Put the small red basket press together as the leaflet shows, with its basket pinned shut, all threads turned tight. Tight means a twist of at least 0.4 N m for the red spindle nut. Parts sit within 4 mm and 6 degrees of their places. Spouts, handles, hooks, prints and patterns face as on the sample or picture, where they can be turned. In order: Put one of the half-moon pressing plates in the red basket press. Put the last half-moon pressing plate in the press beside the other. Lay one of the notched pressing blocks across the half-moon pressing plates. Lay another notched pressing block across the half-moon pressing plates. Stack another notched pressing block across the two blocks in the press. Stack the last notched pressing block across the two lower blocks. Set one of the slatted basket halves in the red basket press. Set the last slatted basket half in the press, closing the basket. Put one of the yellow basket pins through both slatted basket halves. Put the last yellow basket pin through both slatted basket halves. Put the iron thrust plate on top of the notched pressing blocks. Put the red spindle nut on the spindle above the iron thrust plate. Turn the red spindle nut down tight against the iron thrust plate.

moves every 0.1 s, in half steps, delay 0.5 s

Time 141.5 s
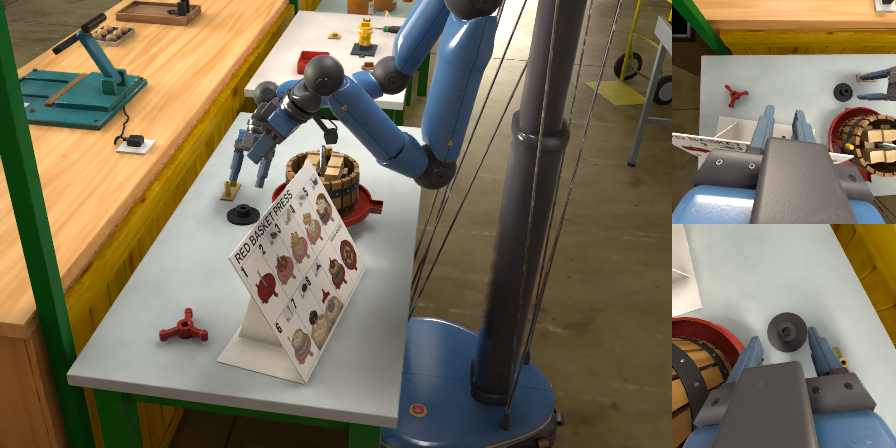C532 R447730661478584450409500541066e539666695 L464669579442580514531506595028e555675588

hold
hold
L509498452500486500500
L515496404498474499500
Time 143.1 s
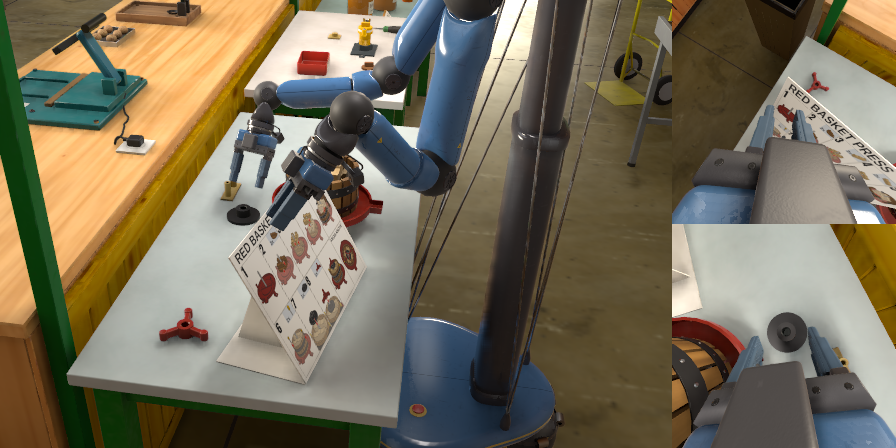C532 R447730661478584450409500541066e539666695 L479673519445580476472509596028e554675579

L574572452498468499500
L574572452499470497500
L574572452499470497500
L576570453497468497500
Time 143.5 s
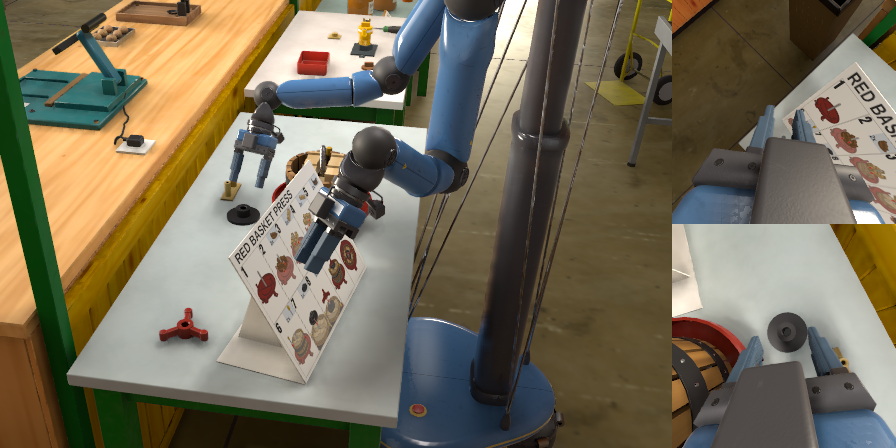C532 R447730661478584450409500541066e539666695 L494686505454581463450511586028e561676585

L576570453499468497500
L574570454499470497500
L565562460498472499500
L557552465498476499500
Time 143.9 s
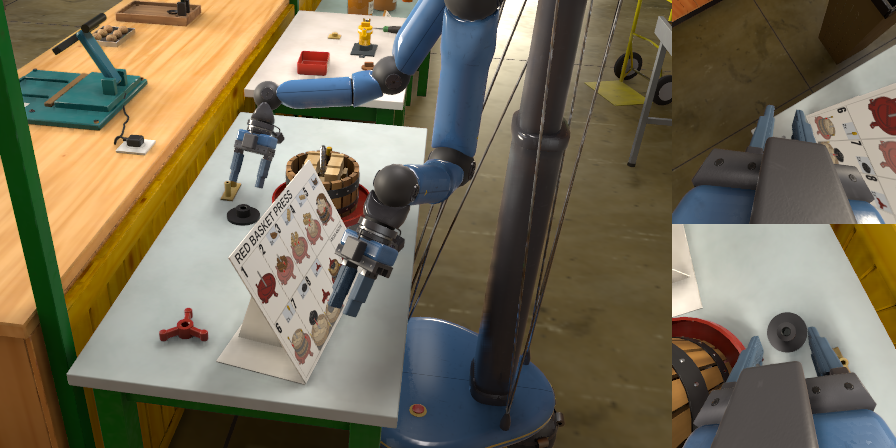C532 R447730661478584450409500541066e539666695 L510701495464581453432511572028e565676591

L540536476499484497500
L524522485499490497500
L511510493
L503502499500498500500
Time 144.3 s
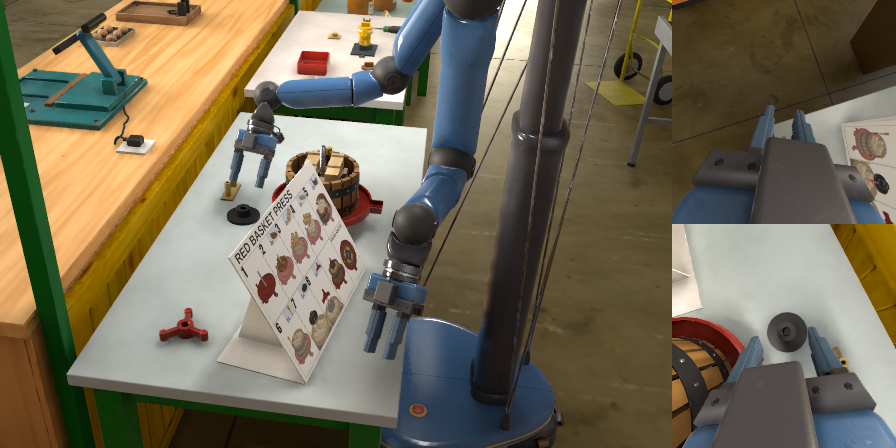C532 R447730661478584450409500541066e539666695 L526717484477581446417513555028e565676592

hold
hold
R499514496
R496530492
